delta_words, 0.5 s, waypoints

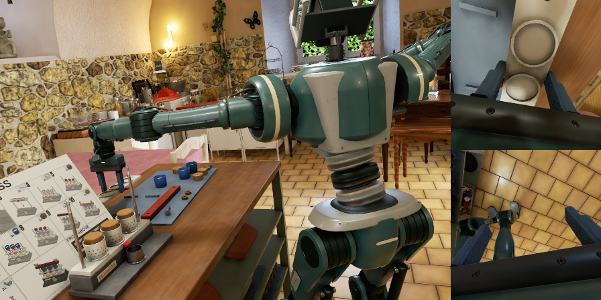R 527 359 1431, 0 100 0, 96 0 27, 110. L -449 398 1217, -1 100 0, -97 -1 24, 58. Base. Camera 1341, -3 25 97, 99 13 0

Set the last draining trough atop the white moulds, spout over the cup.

R right 0 L right 13 up 205 near 6 tipaway 0 close 9
